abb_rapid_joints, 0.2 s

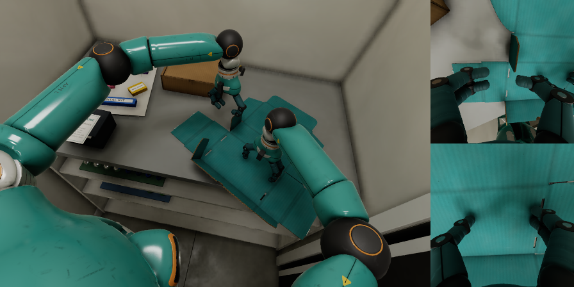R joints 98 29 -83 67 -87 80 -32, 545 -27 18, 2 -1 -100, 0 -100 1, 97, tips 0 -57 145, 12 57 146, -12 57 146. L joints 94 45 -70 61 -84 88 -54, 599 170 94, 0 -12 -99, 1 -99 12, 40, tips 0 30 129, 12 -27 131, -12 -28 130. Torso joints 471. Base. Camera 156 -113 667, 45 32 -83, 66 -75 7
T_ROB_R: MoveAbsJ [97.7,29.2,-82.9,67.4,-87.2,80.4,-32.0], vmax, fine, tool0;
T_ROB_R: g_MoveTo 96.5;
T_ROB_R: Set_thumb [0.0,-56.7,145.0];
T_ROB_R: Set_index [11.5,57.0,146.1];
T_ROB_R: Set_middle [-11.5,56.8,145.8];
T_ROB_L: MoveAbsJ [94.0,45.2,-69.6,61.3,-84.1,88.4,-53.7], vmax, fine, tool0;
T_ROB_L: g_MoveTo 39.9;
T_ROB_L: Set_thumb [0.0,29.5,129.1];
T_ROB_L: Set_index [11.5,-27.4,131.0];
T_ROB_L: Set_middle [-11.5,-27.5,130.3];
Set_torso [471.5];
Set_base [0.0,0.0,0.0];

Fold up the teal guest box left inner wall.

T_ROB_R: MoveAbsJ [96.9,28.6,-83.8,66.8,-88.0,79.7,-32.0], vmax, fine, tool0;
T_ROB_R: g_MoveTo 81.4;
T_ROB_R: Set_thumb [0.0,-54.8,146.0];
T_ROB_R: Set_index [11.5,54.9,147.2];
T_ROB_R: Set_middle [-11.5,53.7,146.9];
T_ROB_L: MoveAbsJ [91.9,53.5,-68.9,69.8,-83.6,89.1,-53.6], vmax, fine, tool0;
T_ROB_L: g_MoveTo 40.2;
T_ROB_L: Set_thumb [0.0,29.4,129.2];
T_ROB_L: Set_index [11.5,-27.3,131.1];
T_ROB_L: Set_middle [-11.5,-27.9,130.2];
Set_torso [470.1];
Set_base [-0.1,0.1,0.0];
